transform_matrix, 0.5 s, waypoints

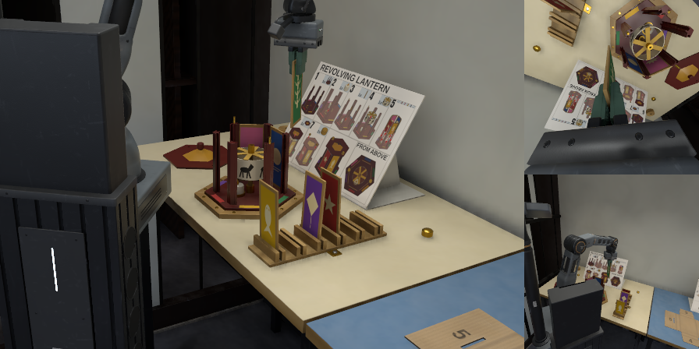R 206 -392 1139, 1 -1 -100, 19 98 -1, 3. Base. Camera -1200 -533 1449, 92 14 -37, 16 -99 2
matrix: -0.981 0.192 0.007 0.206 0.192 0.981 -0.008 -0.392 -0.009 -0.007 -1.000 1.139; gripper: 0.003
base: 0.000 0.000 0.000

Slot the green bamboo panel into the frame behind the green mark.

matrix: -0.933 0.359 0.007 0.213 0.359 0.933 -0.002 -0.354 -0.007 0.001 -1.000 1.110; gripper: 0.000
base: -0.001 0.000 0.000
